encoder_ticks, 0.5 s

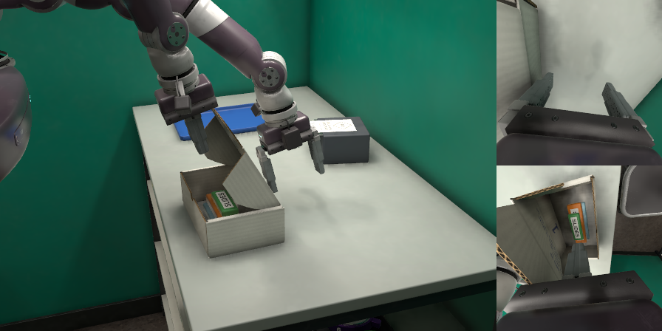R joints -26 20 40 93 -2 12 -64, 436 -4 177, 23 11 -97, -97 -2 -23, 0. L joints -17 75 10 46 -1 36 -70, 628 16 71, 21 -6 -98, 98 4 21, 94. Torso joints 821. Base. Camera 267 -947 585, 24 87 -43, 96 -28 -4
1747,2275,2506,3112,2030,2180,1319,0,1853,2906,2161,2567,2040,2459,1248,94,821,0,0,2048

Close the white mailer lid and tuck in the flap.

1727,2291,2624,3115,2034,1991,1337,0,1849,2925,2156,2554,2045,2469,1248,94,820,0,0,2048
